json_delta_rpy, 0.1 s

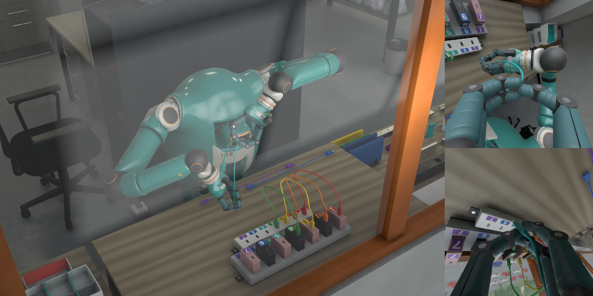R 424 -187 124, 18 47 -86, -62 74 27, 0, tips 0 -3 142, 12 12 147, -12 -3 142. L 386 -152 334, 0 -70 -71, -31 -67 67, 0, tips 0 7 130, 12 -4 131, -12 -3 130. Base. Camera 1536 -898 1233, -71 43 -55, 54 84 -4

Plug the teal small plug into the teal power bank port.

{"right": {"position": {"x": 3.1, "y": -0.3, "z": 1.0}, "rotation": {"roll": 0.0, "pitch": 0.0, "yaw": -1.0}}, "left": {"position": {"x": 3.1, "y": 0.7, "z": -1.0}, "rotation": {"roll": 0.0, "pitch": 0.0, "yaw": 0.5}}}
